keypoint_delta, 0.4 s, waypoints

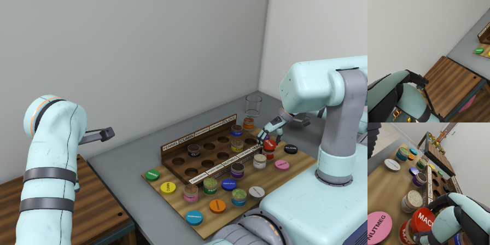R 328 722 1016, 0 100 0, -99 0 -17, 46, tips 13 12 104, 18 70 105, 4 71 105. L -248 426 500, 0 100 0, 60 0 -80, 81, tips 13 10 103, 18 -89 104, 3 -90 105. Base. Camera 810, -1 52 85, 100 2 0

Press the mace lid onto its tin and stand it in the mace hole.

R501504504488500497516500503t503533490i499475495m501487498 L499500499501500500501500500 B500500500
